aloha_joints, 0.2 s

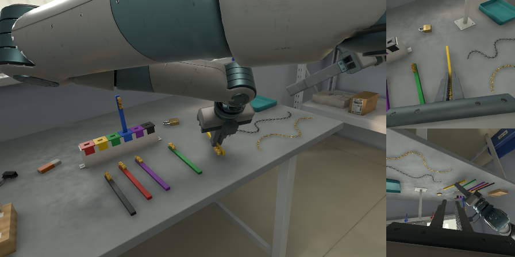R joints 87 20 -100 123 -145 35 -109, 498 191 180, 22 83 -50, -90 37 22, 26. L joints 78 72 -109 139 26 -78 -77, 506 395 33, 57 20 -80, 35 -94 1, 7. Torso joints 628. Camera -113 369 369, 90 13 -42, 10 -99 -9
[1.357, 1.250, -1.895, 2.429, 0.446, -1.364, -1.353, 0.05, 1.513, 0.353, -1.751, 2.141, -2.536, 0.605, -1.910, 0.20, 0.628]

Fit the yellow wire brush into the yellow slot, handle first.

[1.458, 1.334, -1.825, 2.392, 0.695, -1.252, -1.455, 0.00, 1.513, 0.352, -1.751, 2.141, -2.536, 0.605, -1.910, 0.20, 0.628]
